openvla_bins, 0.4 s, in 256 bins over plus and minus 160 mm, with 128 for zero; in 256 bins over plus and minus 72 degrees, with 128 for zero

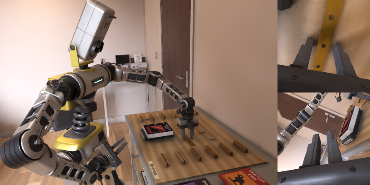R -70 222 904, 58 -42 69, 58 82 1, 13. L 280 259 1168, 6 96 27, 98 -11 18, 38. Base. Camera 604, -5 -96 -27

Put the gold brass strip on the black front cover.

128 128 128 128 128 128 29 128 127 127 128 128 128 0 128 128 128
